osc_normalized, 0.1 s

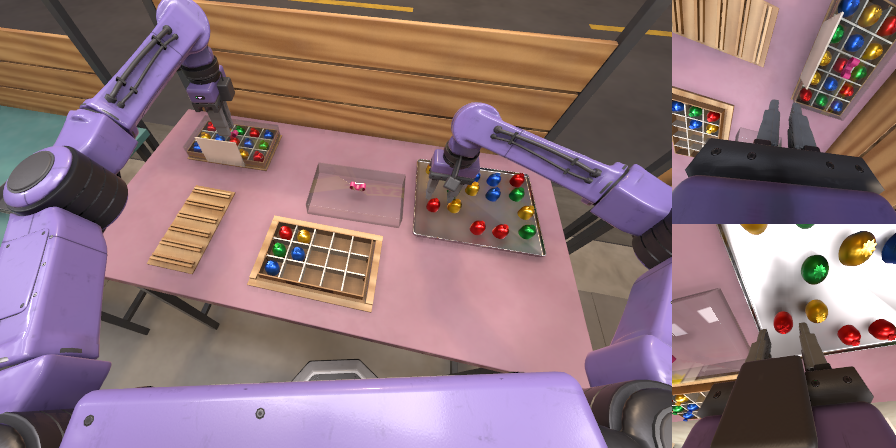R 546 -280 914, 0 0 -100, -25 -97 0, 42. L 672 242 1032, 0 0 -100, 100 -8 0, 17. Base. Head -2 58. Camera 119 -2 1467, 53 -2 -85, -3 -100 0

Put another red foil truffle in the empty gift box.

[-0.003, 0.003, -0.060, 0.000, 0.000, 0.000, 0.10, 0.000, 0.000, 0.000, 0.000, 0.000, 0.000, 0.64, 0.000, 0.000, 0.000, 0.000, 0.000]
